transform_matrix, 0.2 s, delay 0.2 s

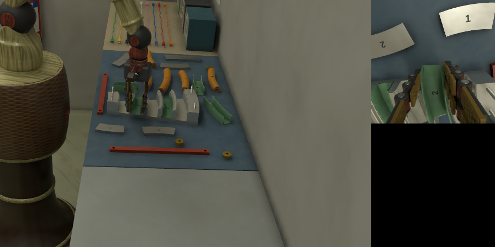R 476 -66 69, 0 7 -100, -99 12 1, 38. Base. Camera 641 -1599 935, 1 86 -51, 99 4 10
matrix: -0.117 -0.993 -0.002 0.476 -0.991 0.117 0.069 -0.066 -0.068 0.010 -0.998 0.069; gripper: 0.038
base: 0.000 0.000 0.000

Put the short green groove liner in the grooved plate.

matrix: -0.116 -0.993 -0.004 0.477 -0.993 0.116 0.006 -0.064 -0.005 0.005 -1.000 0.043; gripper: 0.028
